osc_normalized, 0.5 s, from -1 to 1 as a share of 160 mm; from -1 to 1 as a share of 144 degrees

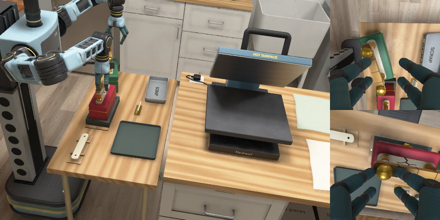R 376 -91 209, 0 0 -100, -19 98 0, 31, tips 18 -23 131, 19 24 131, -19 24 131, -19 -24 131. L 353 269 254, 0 0 -100, 100 0 0, 44, tips 19 30 131, 19 -30 131, -19 -30 131, -19 30 131. Base. Camera 736 -1334 1090, -4 79 -61, 99 12 9

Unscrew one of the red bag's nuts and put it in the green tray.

[0.001, 0.000, 0.004, 0.000, -0.001, 0.005, 0.94, 0.000, 0.080, -0.040, 0.000, -0.127, -0.061, 0.000, -0.121, -0.062, 0.000, 0.123, -0.059, 0.000, 0.000, 0.000, 0.000, 0.000, 0.000, 0.22, 0.000, 0.000, 0.000, 0.000, 0.000, 0.000, 0.000, 0.000, 0.000, 0.000, 0.000, 0.000, 0.000, 0.000, 0.000]
